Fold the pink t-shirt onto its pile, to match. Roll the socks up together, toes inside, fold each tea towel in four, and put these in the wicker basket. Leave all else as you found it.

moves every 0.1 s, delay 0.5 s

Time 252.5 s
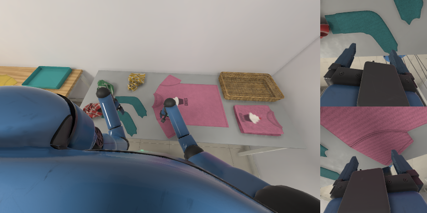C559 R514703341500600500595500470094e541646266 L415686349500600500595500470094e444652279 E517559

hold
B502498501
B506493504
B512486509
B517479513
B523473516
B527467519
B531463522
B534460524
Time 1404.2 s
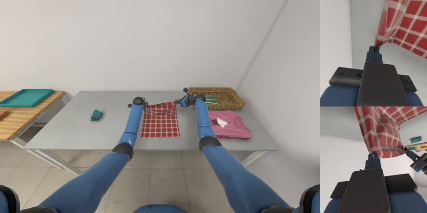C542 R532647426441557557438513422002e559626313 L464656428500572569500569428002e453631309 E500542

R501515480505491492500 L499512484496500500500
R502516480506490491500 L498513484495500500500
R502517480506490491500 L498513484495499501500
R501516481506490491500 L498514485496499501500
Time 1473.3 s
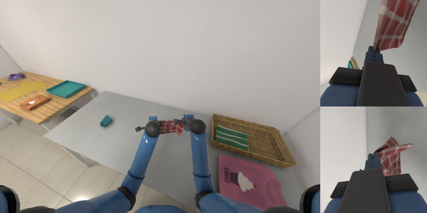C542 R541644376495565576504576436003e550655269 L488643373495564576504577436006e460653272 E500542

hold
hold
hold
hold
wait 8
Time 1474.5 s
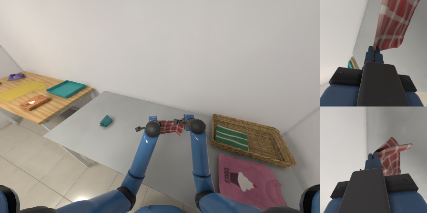C542 R541644376495565576504576436003e550655269 L488643373495564576505576436006e460653272 E500542

hold
hold
hold
hold
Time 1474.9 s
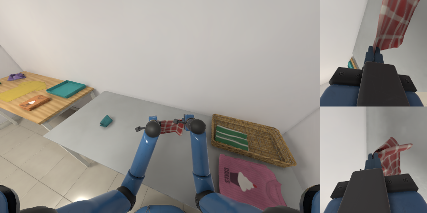C542 R541644376495565576504576436003e550655269 L487643373495564576505576436006e460653271 E500542

hold
hold
hold
hold
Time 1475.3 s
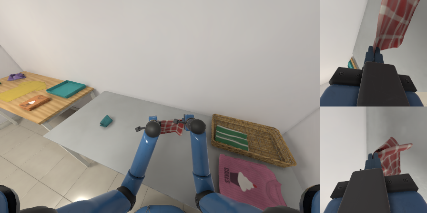C542 R541644376495565576504576436003e550655269 L488643373495564576505577436006e460653272 E500542

hold
hold
hold
hold
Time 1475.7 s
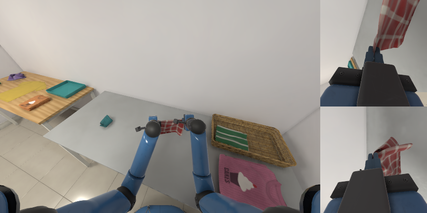C542 R541644376495565576504576436003e550655269 L488643373495564576505576436006e460653272 E500542

hold
hold
hold
hold
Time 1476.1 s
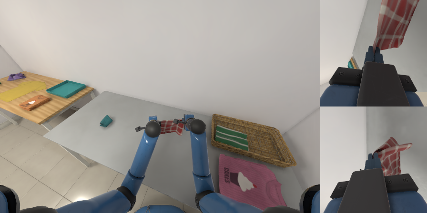C542 R541644376495565576504576436003e550655269 L488643373495564576505576436006e460653272 E500542

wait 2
R499499497 L499499497
R498498494 L498498494
R496497490 L497497490
R495496487 L495496487
R494495483 L494495483
R493495481 L493495481
R493495483 L494495483
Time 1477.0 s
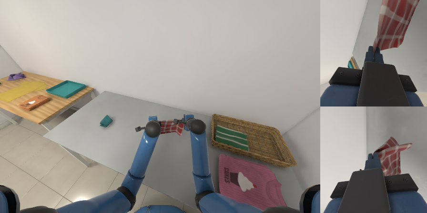C542 R541643375495565576504576436003e550655268 L487643372495564576504576436006e459653271 E500542

R494496486 L495496486
R496498490 L496497490
R498498494 L497498493
R499498497
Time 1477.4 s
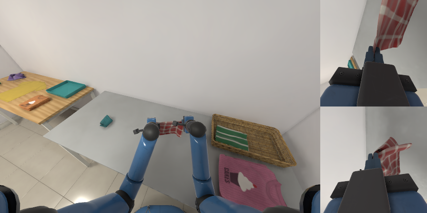C542 R538642369495564576504577436003e549656264 L485642366495564576505577436006e457655266 E500542

hold
hold
R500500500501500500500
hold
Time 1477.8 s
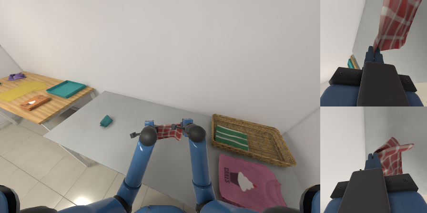C542 R536640364495564576504576436003e549657262 L483640360495564576505577436006e456656264 E500542

B500498498
B501490492
B503479483
L504500500500501501500 B505468474
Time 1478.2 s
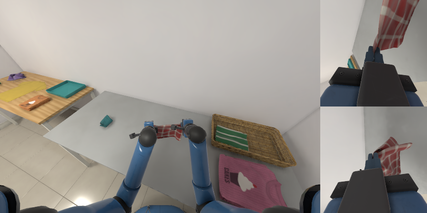C542 R536640363495564576504577436003e549657261 L483640360495564576504576436006e456656264 E500542

B505459467
B506451460
B506445455
B506441451
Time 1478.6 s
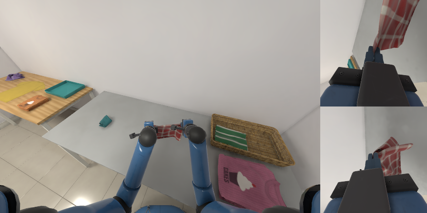C542 R537640364496564577504577436003e553657261 L484640360495564576505577436006e460656265 E500542

B506439450
B507439449
B507441451
B506444454
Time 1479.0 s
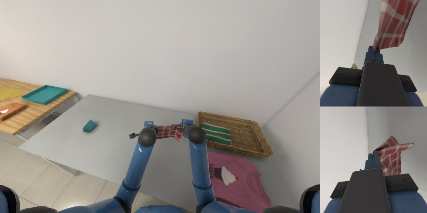C542 R536640363495564577504577436003e549657260 L483640360496564576504576436006e456656263 E500542

B505450459
B505458465
R497498498500500499500 B504467472
B503477480
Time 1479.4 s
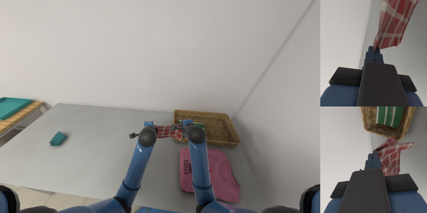C542 R536640363495564577504577436003e553657260 L483640360495564576504576436006e460656265 E500542

B502488489
hold
hold
hold
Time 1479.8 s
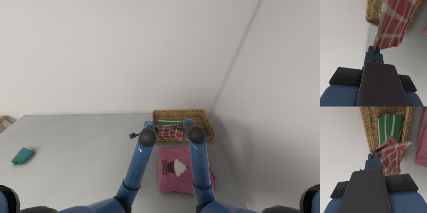C542 R535640363495564577504577436003e549657260 L482640360495564576503576436006e456656264 E500542

hold
hold
hold
hold
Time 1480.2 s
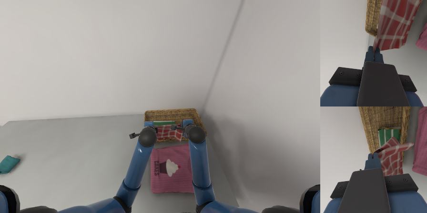C542 R536640363495564577504577436003e549657261 L483640360495564576504576436006e456656263 E500542

hold
hold
hold
hold
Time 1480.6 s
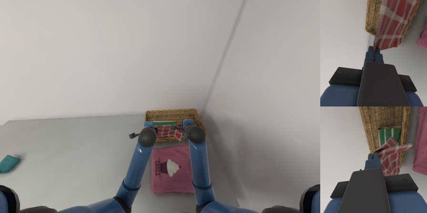C542 R536640363495564577504577436003e549657261 L483640360495564576504577436006e455656264 E500542

R501505500e500505500 L501505500e500505500
R500513500e500513500 L500513500e500513500
R500520500e500519499 L500520500e499520499
R500523500e501521497 L500523500e499521498
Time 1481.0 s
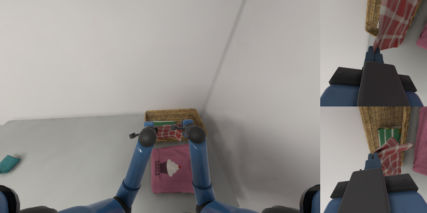C542 R536640363495564577504577436003e549657261 L483640360495564576504576436006e456656264 E500542

R500523500e501521497 L500523500e499521498
R500519500e500520501 L500519499e500520500
R500511499e499517505 L500512499e502517503
hold
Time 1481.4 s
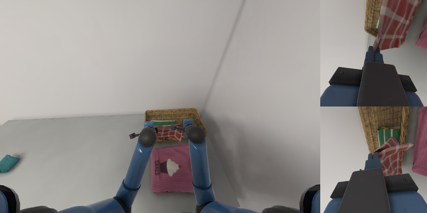C542 R536640364495564577504577436003e549658261 L483641360495564576504576436006e455657263 E500542

R500500500
hold
hold
hold
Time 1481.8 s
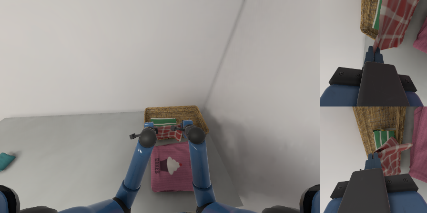C542 R536640363495564577504577436003e549657261 L483641360495564576504576436006e456656263 E500542

hold
hold
hold
L500499500
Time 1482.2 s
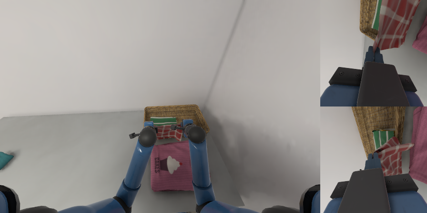C542 R536640363495564577504577436003e549657261 L483640360495564576504577436006e456656264 E500542

hold
hold
hold
hold
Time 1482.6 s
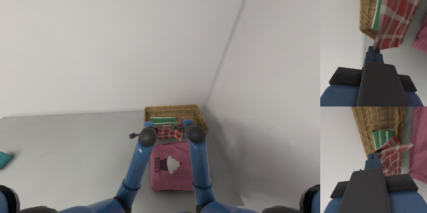C542 R536640363495564577504577436003e549657261 L483640360495564576504576436006e456656263 E500542

hold
hold
hold
hold
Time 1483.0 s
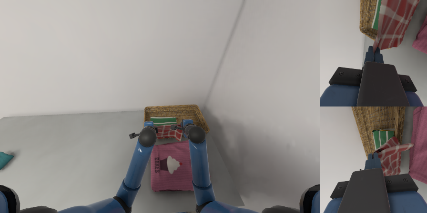C542 R536640363495564577504577436003e549657261 L483640360495564576504576436006e456656264 E500542

hold
hold
hold
hold
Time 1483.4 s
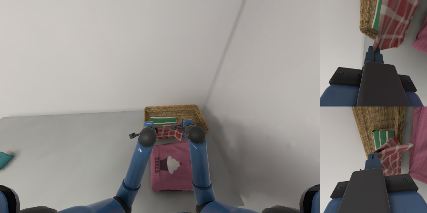C542 R536640363495564577504577436003e549657261 L483640360495564576504577436006e456656264 E500542

hold
hold
R500499501 L500499501
R500498503 L500498504
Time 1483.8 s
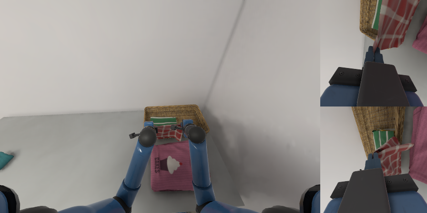C542 R536640363495564577504577436003e549657261 L483640360495564576504576436006e456656264 E500542

R500497507499500500500 L500497507499500500500
R500496510 L500496509
R500496512498500500500 L499496512499499500500
R500497513 L499497514498499500500
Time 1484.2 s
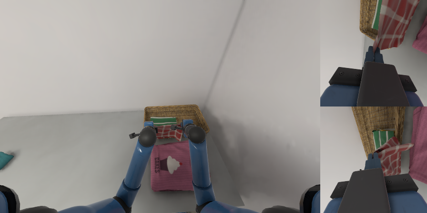C542 R536640364495564577504577436003e549657261 L483640360495564576504577436006e456656264 E500542

R500497514498500500500 L500497514
R499498515 L500498514498500500500
R499499515498500500500 L499499515
R499500514498499500500 L499500515498500499500
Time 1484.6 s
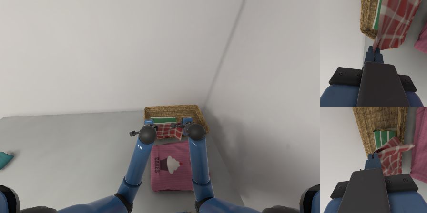C542 R536639367495565576504576435003e548656267 L483639363495565576504576435006e458655268 E500542

R499501514498499500500 L499502514498500499500
R499504514497500500500 L499503514498500500500
R499506513497500500500 L499505513497500500500
R499507512497500500500 L499507512497500500500
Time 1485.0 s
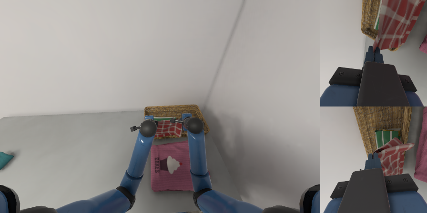C542 R536638373495567574505574433003e547653274 L482638370495568574504574433006e460652274 E500542

R499509512 L499509512497500500500
R499509512498500500500 L499510511497500500500
R499510510497500500500 L499510510497500499500
R500510509496500500500 L499511510497500499500
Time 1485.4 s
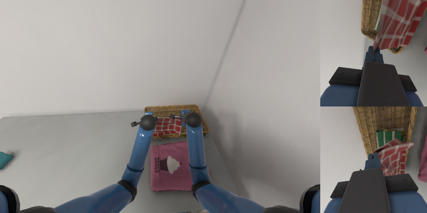C542 R535639380495570571505571430003e547651280 L482639376495570571505571430006e460650280 E500542

R500512508496500500500 L499512508497500500500
R499513507496500499500 L500512507496500500500
R499514506496500499500 L500513506496500500500
R500513507496500500500 L499513506496500500500
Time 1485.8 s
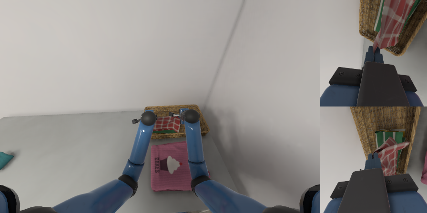C542 R535643385495573568505568427002e547649283 L482643381495574568505568427006e460648283 E500542

R500512508496501500500 L499513508496500499500
R499511509497500500500 L499511510497500499500
R498510511498500500500 L499509511498500500500
R499508512498500500500 L499508511498500500500
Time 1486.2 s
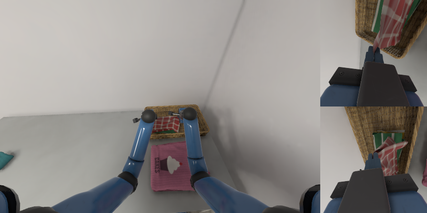C542 R535649389495577563506564423002e546648286 L482649385496577563505564423006e460647286 E500542

R499507512498500500500 L499507512498500500500
R499507512 L499507513
R499506513499500500500 L499507513499500500500
R499505513 L499506513
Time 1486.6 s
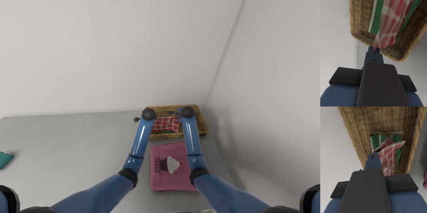C542 R534655393496581559506559420002e546646289 L481654389496580559506559420006e460645289 E500542

R499504512 L499504512499500500500
R500504509499500500500 L499503509
R500502507 L500501507
R499500505 L500501504
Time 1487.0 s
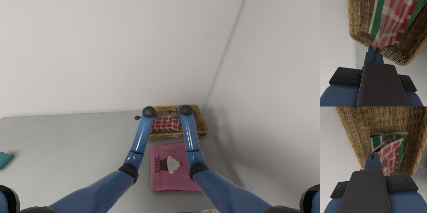C542 R534658398496582557506557418002e546643293 L481658395496582557506557418006e460643293 E500542

R499500502 L500500502
hold
hold
hold
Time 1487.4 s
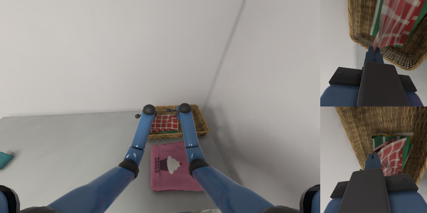C542 R534660404496583556506556417002e546641297 L480660400496583556506556417006e461640296 E500542

hold
hold
hold
hold
hold
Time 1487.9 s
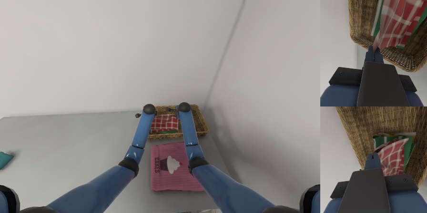C542 R534660404496583556506556417002e545641297 L480660401496583556506556417006e461640296 E500542

hold
hold
hold
hold
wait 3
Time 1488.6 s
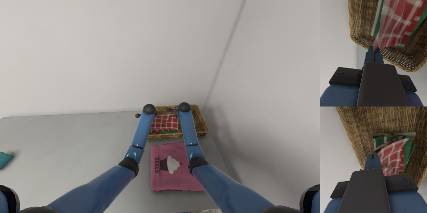C542 R534660404496583556506556417002e545641297 L480660401496583556506556417006e461640296 E500542

hold
R501499498 L500499498
R501499497 L500499496499500499500
R501498494499500500500 L500498494
R500497492 L500497493
R501498490499500499500 L501498490499500500500
R501499488498500499500 L501499488498500500500
R501499488 L501499488
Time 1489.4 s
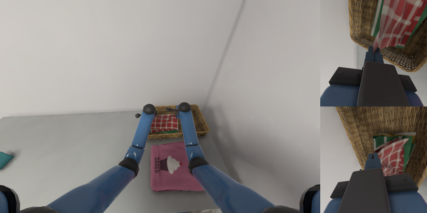C542 R534660404496583556506556417002e546641297 L480660400496583556506556417006e461640296 E500542

R501500488 L501500488499500500500
R501503490499500500500 L501503489499500500500
R500505492498500500500 L501505492499500500500
R500507497 L500507497
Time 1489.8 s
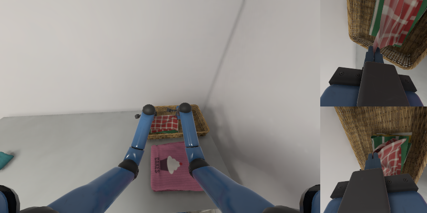C542 R534660400496584555506555417002e546642295 L481660396496584554506555416006e460642294 E500542

R500509502 L499509502
R500508506 L499509507
R499506509 L499506509
R499505510 L499504510
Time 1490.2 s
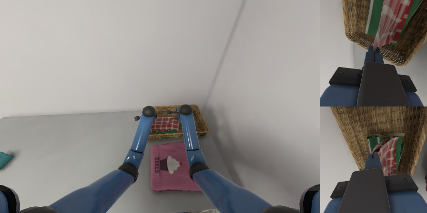C542 R534660396496585553506553416002e546644292 L481660392497585553506553416006e460644291 E500542

R499505510 L499505510
R500505510501500500500 L500506509
R500507509 L500507509501500500500
R499507508501500500500 L499507508
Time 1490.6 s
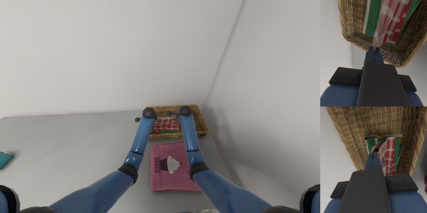C542 R534664397496585552506552415002e546644293 L481664393496585553506553415006e460643292 E500542

R499507508 L499507508
R499506507 L499506507501500500500
R500505505501501500500 L499505506
R500504503 L500504504
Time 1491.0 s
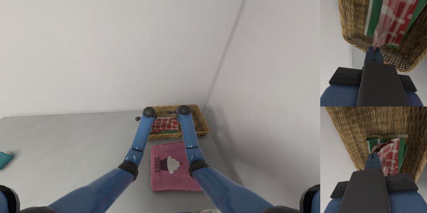C542 R534667401496585553506553415002e546642295 L481667398497585553506553415006e460642294 E500542

R499503502 L500502502
L500501500
R500500500 L500500500
hold
